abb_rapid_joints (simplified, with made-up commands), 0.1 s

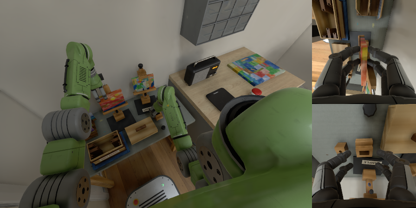R joints 11 -23 54 77 146 113 42, 498 -267 78, 27 0 -96, -1 100 0, 60, tips 19 -38 146, 18 38 147, -18 38 146, -18 -37 146. L joints -17 49 38 18 125 142 -36, 633 23 246, -9 2 -100, 99 4 -9, 14, tips 19 14 147, 18 -16 146, -18 -15 146, -18 15 146. Torso joints 734. Base. Camera 99 -35 791, 52 -28 -81, -47 -88 0
T_ROB_R: MoveAbsJ [11.3,-22.8,54.0,77.2,145.9,113.5,41.7], v10, fine, tool0;
T_ROB_R: g_MoveTo 59.8;
T_ROB_R: Set_thumb [18.6,-38.0,146.2];
T_ROB_R: Set_index [18.4,37.8,146.7];
T_ROB_R: Set_middle [-18.4,37.8,146.4];
T_ROB_R: Set_ring [-18.4,-37.4,146.4];
T_ROB_L: MoveAbsJ [-17.3,48.8,37.7,18.3,124.9,142.4,-36.1], v10, fine, tool0;
T_ROB_L: g_MoveTo 14.1;
T_ROB_L: Set_thumb [18.8,14.2,146.6];
T_ROB_L: Set_index [18.4,-15.9,146.4];
T_ROB_L: Set_middle [-18.4,-15.4,146.4];
T_ROB_L: Set_ring [-18.4,14.8,146.4];
Set_torso [733.5];
Set_base [0.0,0.0,0.0];

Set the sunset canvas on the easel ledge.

T_ROB_R: MoveAbsJ [11.1,-22.4,53.6,77.0,146.2,113.0,42.0], v40, fine, tool0;
T_ROB_R: g_MoveTo 60.2;
T_ROB_R: Set_thumb [18.6,-37.8,146.0];
T_ROB_R: Set_index [18.4,38.4,146.7];
T_ROB_R: Set_middle [-18.4,38.2,146.4];
T_ROB_R: Set_ring [-18.4,-37.7,146.4];
T_ROB_L: MoveAbsJ [-17.3,48.4,38.8,18.0,124.4,143.1,-36.6], v50, fine, tool0;
T_ROB_L: g_MoveTo 17.3;
T_ROB_L: Set_thumb [18.8,15.7,145.7];
T_ROB_L: Set_index [18.4,-17.9,145.4];
T_ROB_L: Set_middle [-18.4,-17.4,145.4];
T_ROB_L: Set_ring [-18.4,16.8,145.4];
Set_base [0.1,-0.1,0.0];
